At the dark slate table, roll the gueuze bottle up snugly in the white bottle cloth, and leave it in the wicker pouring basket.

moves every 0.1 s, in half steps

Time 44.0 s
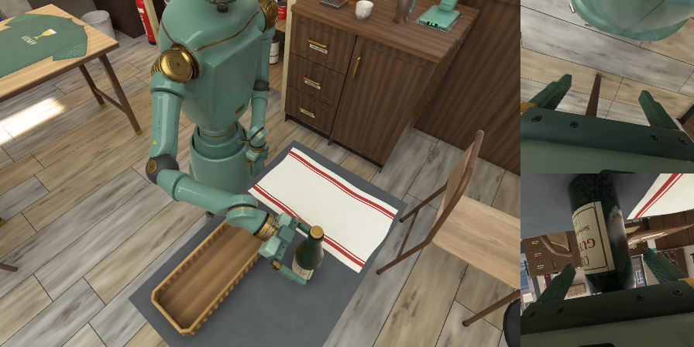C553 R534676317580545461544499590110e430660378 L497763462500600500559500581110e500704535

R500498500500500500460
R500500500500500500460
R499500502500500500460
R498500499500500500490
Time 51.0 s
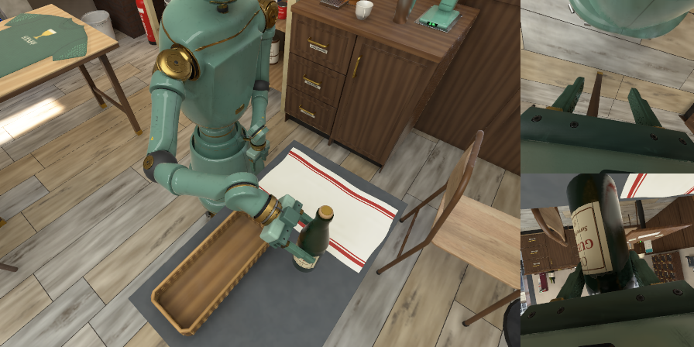C553 R535658320578550464540504592067e431652375 L498759462500600500563500578072e500704535

R513494565493482524500 L514446507500526500472
R516494579493478532500 L520434509500532500500
R517494585492476536500 L522426508500536500488e496498495
R519494586489474536500 L522424508502538501500e488498489
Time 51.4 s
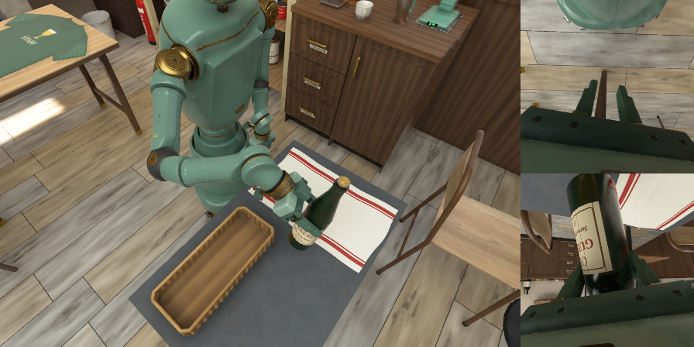C553 R538658337569567472522518596067e435648373 L503744464500600499580501559032e499704536

R516494579492476533500 L522430508503534499500e493498485
R508494549495484521500 L513458506501520498500e528500490
R502494518 L503486502e568500496
L500498500e590494496
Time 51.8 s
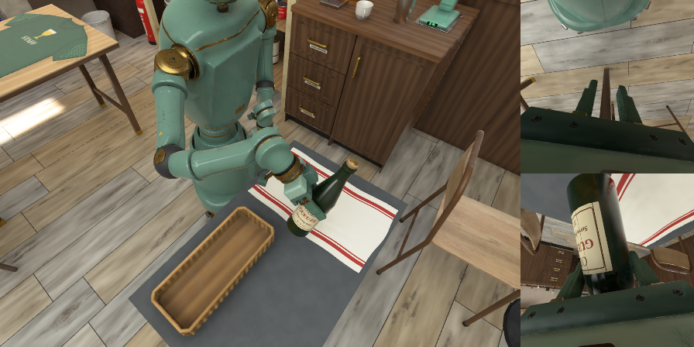C553 R540658345562575476510523597067e441645373 L505737465500600499587500549032e505704535

Le598486492
Le602478486
Le603470481
Le599460476
